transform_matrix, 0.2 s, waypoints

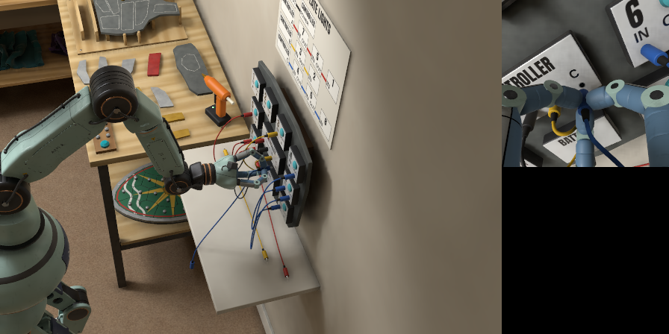R 660 -44 1055, 99 -9 -7, -10 -49 -86, 7, tips 0 -12 132, 9 4 132, -11 6 133. Base. Camera 168 -1186 2425, 24 63 -74, 95 -31 5
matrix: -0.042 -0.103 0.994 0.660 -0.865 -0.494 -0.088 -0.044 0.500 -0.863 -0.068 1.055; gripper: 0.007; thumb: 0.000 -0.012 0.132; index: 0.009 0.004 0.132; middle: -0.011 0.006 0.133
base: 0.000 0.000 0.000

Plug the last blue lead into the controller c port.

matrix: -0.035 -0.098 0.995 0.676 -0.865 -0.495 -0.079 -0.044 0.500 -0.863 -0.068 1.055; gripper: 0.000; thumb: 0.000 0.000 0.123; index: -0.007 -0.004 0.118; middle: 0.007 -0.004 0.118
